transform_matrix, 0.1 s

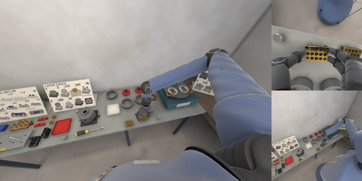R 523 -181 63, 1 1 -100, -15 99 1, 70, tips 0 -47 177, 15 45 178, -15 45 178. Base. Head -12 46. Camera 137 -23 848, 68 -14 -72, -21 -98 0
matrix: -0.989 -0.150 0.012 0.523 -0.149 0.989 0.009 -0.181 -0.013 0.008 -1.000 0.063; gripper: 0.070; thumb: 0.000 -0.047 0.177; index: 0.015 0.045 0.178; middle: -0.015 0.045 0.178
base: 0.000 0.000 0.000
head: -0.211 0.803

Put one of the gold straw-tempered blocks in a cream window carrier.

matrix: -0.964 -0.268 0.010 0.536 -0.268 0.964 0.002 -0.214 -0.010 0.000 -1.000 0.100; gripper: 0.055; thumb: 0.000 -0.022 0.171; index: 0.015 0.025 0.175; middle: -0.015 0.025 0.175
head: -0.208 0.804
